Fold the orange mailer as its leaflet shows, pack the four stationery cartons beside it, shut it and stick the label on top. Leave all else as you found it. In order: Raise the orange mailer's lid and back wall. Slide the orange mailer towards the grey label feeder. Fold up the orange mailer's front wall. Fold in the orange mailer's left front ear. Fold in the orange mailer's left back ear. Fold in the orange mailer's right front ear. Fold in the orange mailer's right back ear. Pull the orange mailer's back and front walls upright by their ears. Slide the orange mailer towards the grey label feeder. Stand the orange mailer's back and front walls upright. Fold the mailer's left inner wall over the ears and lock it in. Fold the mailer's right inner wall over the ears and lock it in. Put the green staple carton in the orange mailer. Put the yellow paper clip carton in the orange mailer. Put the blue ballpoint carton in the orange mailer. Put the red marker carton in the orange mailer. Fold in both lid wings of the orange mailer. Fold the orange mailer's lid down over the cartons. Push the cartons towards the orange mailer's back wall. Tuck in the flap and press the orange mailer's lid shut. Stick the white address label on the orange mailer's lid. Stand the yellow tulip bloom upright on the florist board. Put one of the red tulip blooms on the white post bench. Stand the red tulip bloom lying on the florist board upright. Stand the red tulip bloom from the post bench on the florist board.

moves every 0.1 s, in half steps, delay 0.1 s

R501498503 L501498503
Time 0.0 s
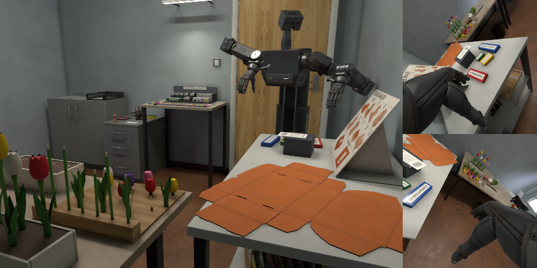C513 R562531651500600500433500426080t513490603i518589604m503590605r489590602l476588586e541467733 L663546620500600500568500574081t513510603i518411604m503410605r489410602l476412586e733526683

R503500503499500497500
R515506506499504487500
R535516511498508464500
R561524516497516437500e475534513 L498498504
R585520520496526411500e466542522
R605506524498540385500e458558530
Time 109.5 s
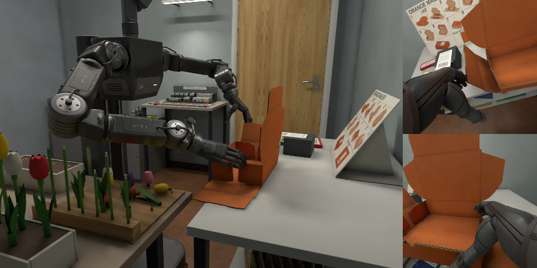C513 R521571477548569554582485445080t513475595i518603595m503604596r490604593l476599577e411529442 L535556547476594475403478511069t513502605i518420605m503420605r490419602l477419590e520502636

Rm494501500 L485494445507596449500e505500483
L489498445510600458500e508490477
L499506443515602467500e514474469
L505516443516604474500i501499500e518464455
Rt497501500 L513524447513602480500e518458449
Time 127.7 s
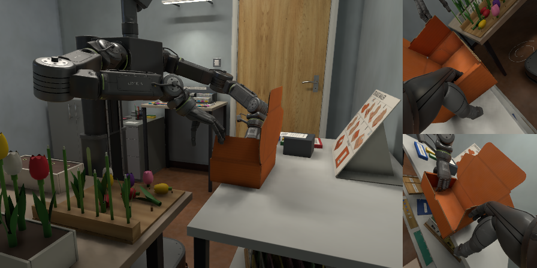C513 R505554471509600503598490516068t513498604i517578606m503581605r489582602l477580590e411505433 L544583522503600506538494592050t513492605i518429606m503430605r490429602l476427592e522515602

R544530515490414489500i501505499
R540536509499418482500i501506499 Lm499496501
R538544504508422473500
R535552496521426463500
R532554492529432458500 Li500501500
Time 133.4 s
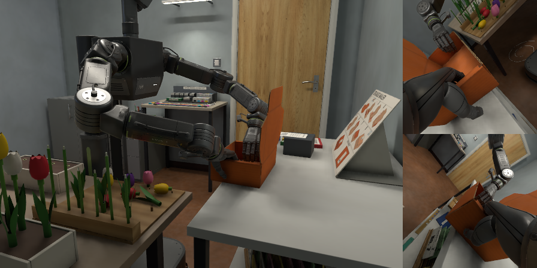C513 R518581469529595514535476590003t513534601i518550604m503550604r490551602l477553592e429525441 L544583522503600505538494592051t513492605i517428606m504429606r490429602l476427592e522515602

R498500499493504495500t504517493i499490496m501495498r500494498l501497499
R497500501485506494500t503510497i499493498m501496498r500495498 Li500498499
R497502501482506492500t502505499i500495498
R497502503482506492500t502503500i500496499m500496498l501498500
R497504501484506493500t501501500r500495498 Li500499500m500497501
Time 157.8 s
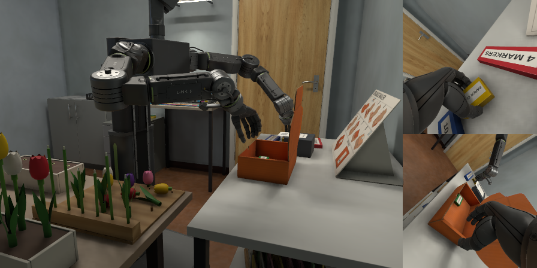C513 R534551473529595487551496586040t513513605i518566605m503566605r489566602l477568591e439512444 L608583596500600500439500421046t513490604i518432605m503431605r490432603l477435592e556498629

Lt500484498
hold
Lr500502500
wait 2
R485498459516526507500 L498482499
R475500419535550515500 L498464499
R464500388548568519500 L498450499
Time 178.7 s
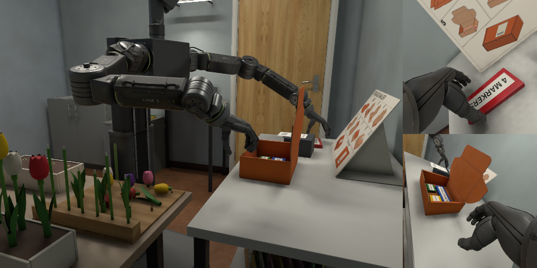C513 R524552442511597522594483528040t513513605i518566605m503566605r489566602l477568591e426508443 L636577590500600500404500529072t513503605i517419606m503418605r489418602l477419589e556499631

L486498478
hold
hold
L497498501
hold
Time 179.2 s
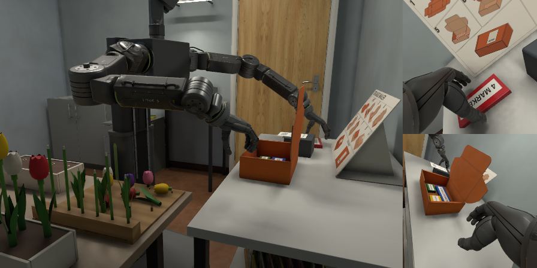C513 R524552442511597522594483528040t513513605i518566605m503566605r489566602l477568591e426508443 L633577585500600500404500529072t513503605i517419606m503418605r489418602l477419589e556498630

hold
L498508504t500495500i500504500m500505500r501505500l500505502
L498520504
L498530504m500505500r500505500l500505502
L499530502t500496500i500503500m500505500r500505500l500505501
L497522503t500496500i500504500m500505500r500505500l500505500
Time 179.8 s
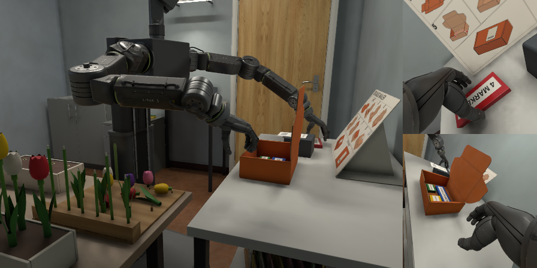C513 R524552442511597522594483528040t513513605i518566605m503566605r489566602l477568591e426508443 L633580585500600500404500529063t513498605i517422606m503423605r490423602l477425592e556500629

Lt500496500m500505500r500505500
Lt500496500i500504500m500505500r500505500l500503499
Lt500496500i500503500m500505500r500505500l500504500
Lt500496500i500504500m500505500r500505500l500505500
Lt500496500i500504500m500505500r500505500l500506500
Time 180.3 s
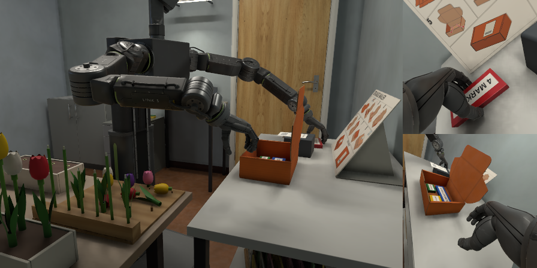C513 R524552442511597522594483528040t513513605i518566605m503566605r489566602l477568591e426508443 L633583585500600500404500529053t513494605i517427606m503430605r490430602l477431592e556501628

Lt499501500i500504500m500499500r500501500l500505500
Li501504500m500499500r500499500l500505500
Li501505500l500505500
Lt500498500i500500499m500501500r500501500l500497500
Lt501492500i500502500m500502500
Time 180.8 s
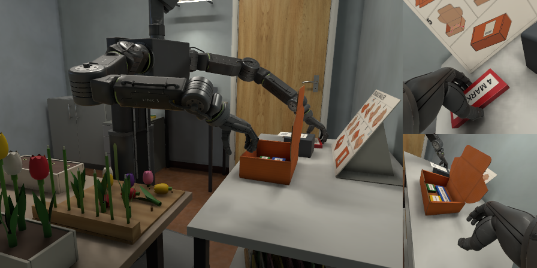C513 R524552442511597522594483528040t513513605i518566605m503566605r489566602l477568591e426508443 L633583585500600500404500529050t513495605i518433606m503431605r490432602l477440592e556501628

Lt501485499i499504499m500504499
Lt501484498i500508499m500504499r500502500
hold
Lt500484498i500510499m500507499r500503499l500502500
L498496499
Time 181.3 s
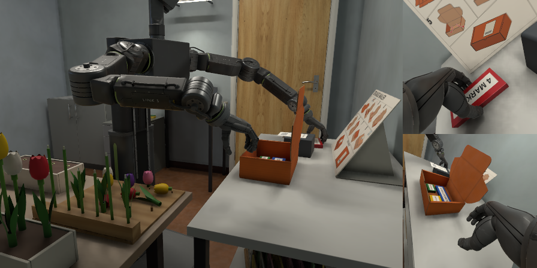C513 R524552442511597522594483528040t513513605i518566605m503566605r489566602l477568591e426508443 L633583585500600500404500529046t513491604i518433605m503432605r489432602l477436592e556501628

L502482501500498500500
L504464500
L502452501e501472507
L498444499e502468510
L485418495503500503500e500450520
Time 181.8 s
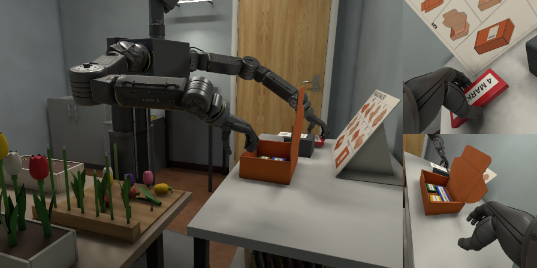C513 R524552442511597522594483528040t513513605i518566605m503566605r489566602l477568591e426508443 L634579585500600500404500528046t513491604i518433605m503433605r489433602l477437592e556499629

Re504500500 L471394487505500509500e494438528
L448388475505502509500e489434535
L428402460503506508500e489442530
L410424445502508505500
L397444435502512505500
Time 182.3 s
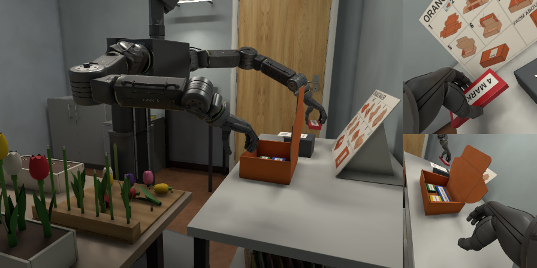C513 R524552442511597522594483528040t513513605i518566605m503566605r489566602l477568591e426508443 L627559581496600503404495529046t513491604i518433605m503433605r489433602l477437592e555486636

L389460429500512504500
L385472428499514502500e497480503
L384480427498514499500e500482496
L382486426498514499500e503484488
L381492423498514499500e508488471
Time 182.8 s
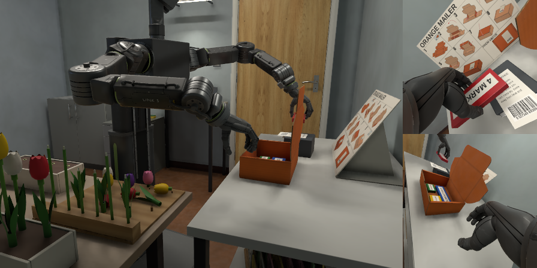C513 R524552442511597522594483528040t513513605i518566605m503566605r489566602l477568591e426508443 L603550566495600503408494538046t513491604i518433605m503433605r489433602l477437592e553480639

L384496421498514499500e512490457
L394498414497510497500e517492442
L404500405497506497500e520492419
L413504396497504497500
L422510389
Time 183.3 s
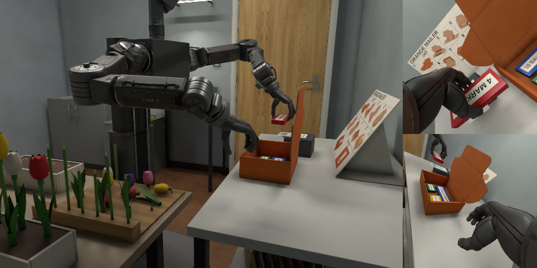C513 R524552442511597522594483528040t513513605i518566605m503566605r489566602l477568591e426508443 L582549550497600503411497545046t513491604i518433605m503433605r489433602l477437592e556477629

L433514383496500498500e511510371
L443516381496498498500
L454518377496496498500
L461522376498494499500
L471524372498490499500e472532365
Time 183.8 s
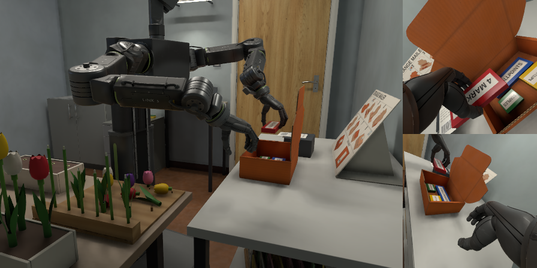C513 R524552442511597522594483528040t513513605i518566605m503566605r489566602l477568591e426508443 L566552521499600501411499545046t513491604i518433605m503433605r489433602l477437592e558480602

L482534376496490498500e462538368
L495562412496492498500
L504592456
L507604490
L507596503
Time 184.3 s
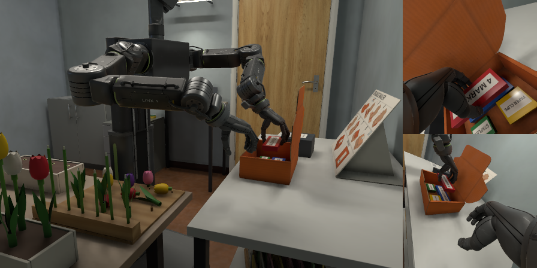C513 R524552442512597522594483528040t513513605i518566605m503566605r489566602l477568591e426508443 L562563498499600501408499539046t513491604i518433605m503433605r489433602l477437592e552490577

L504568506e490542487
L500538504
L500516504
hold
L500500504
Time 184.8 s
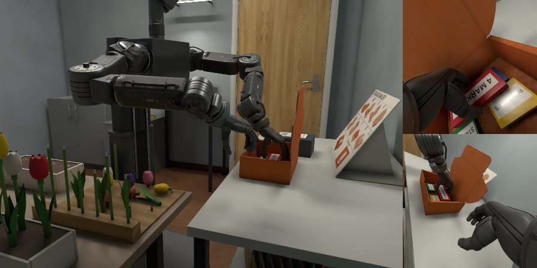C513 R524552442512597522594483528040t513513605i518566605m503566605r489566602l477568591e426508443 L563577498500600500408500539046t513491604i518433605m503433605r489433602l477437592e550498575

hold
L499498502
Lt499488499i499507499m501504499r501502500
Lt500496500i500502500m500501500r500501500
L499496502t500501500i500499500m500499500r500499500l500499500
Lt500501500m500499500r500498500l500498500
Lt500501500i500498500m500498500r500498500l500497500
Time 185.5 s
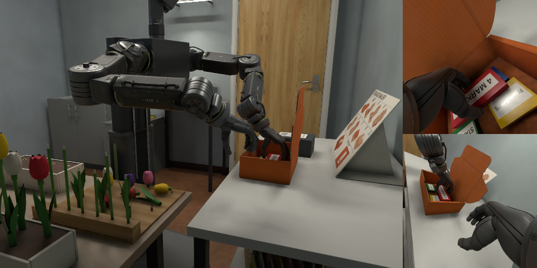C513 R524552442511597522594483528040t513513605i518566605m503566605r489566602l477568591e426508443 L563577498500600500408500539049t513493604i517432605m503432605r489432602l477437592e550498575

L498496504t500502500i500497500m500497500r500497500l500497500
Lt500505500i500494500m500494500r500494500l500493500
Lt500506500i500492500m500492500r500491500l500486499
Lt500504500
hold
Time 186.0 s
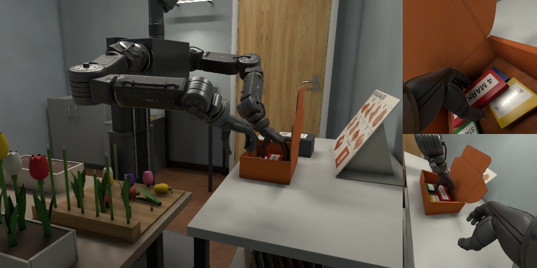C513 R524552442512597522594483528040t513513605i518566605m503566605r489566602l477568591e426508443 L563577498500600500408500539059t513498605i518426605m503426605r489426602l477428592e550498575

Lt499500500
hold
L500498504
L502498505
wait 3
L500476504t500497500i500503500m500503500r500504500l500507502
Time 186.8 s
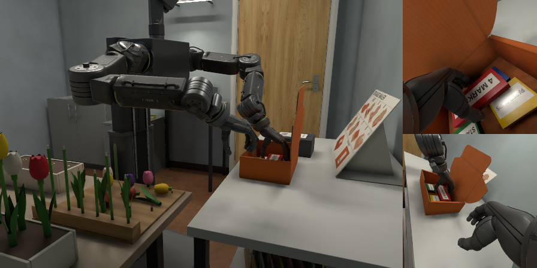C513 R524552442511597522594483528040t513513605i518566605m503566605r489566602l477568591e426508443 L563577498500600500408500539064t512499605i518423605m503423605r489422602l477421590e550498575

L500454504t500492500i500509500m500508500r500509500l500513502
L496438505t500488500i500512500m500512500r500513500l500515501
L490434507t500489500i500512500m500512500r500512500l500511500
Re504502500 L480432511t500489500i500511500m500512500r500511500l500503499e505456509
L472436514t500491500i500505500m500505500r500505500l500503500e504454511
